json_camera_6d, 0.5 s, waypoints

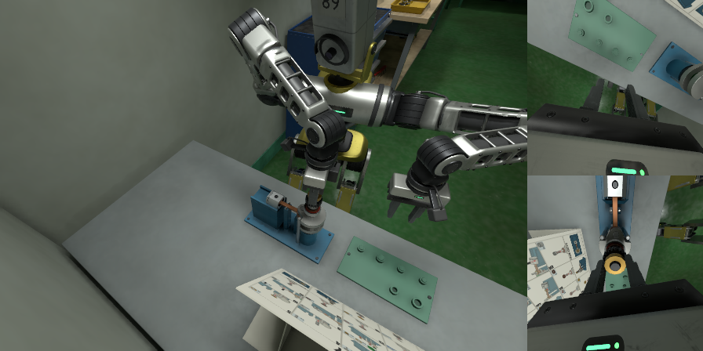R 133 48 640, 6 67 74, 35 -71 61, 34. L 349 100 626, 6 66 75, -94 -22 26, 39. Base. Camera 764, -5 -66 -75
{"right": {"position": [0.133, 0.048, 0.640], "rotation": [-0.934, -0.227, 0.277, 0.353, -0.711, 0.608], "gripper": 0.034}, "left": {"position": [0.349, 0.100, 0.626], "rotation": [-0.336, 0.718, -0.610, -0.940, -0.216, 0.264], "gripper": 0.039}, "base": [0.000, 0.000, 0.000]}

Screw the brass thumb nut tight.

{"right": {"position": [0.133, 0.048, 0.640], "rotation": [-0.965, -0.151, 0.213, 0.255, -0.730, 0.634], "gripper": 0.045}, "left": {"position": [0.349, 0.100, 0.625], "rotation": [-0.335, 0.718, -0.610, -0.940, -0.216, 0.263], "gripper": 0.039}, "base": [0.000, 0.000, 0.000]}
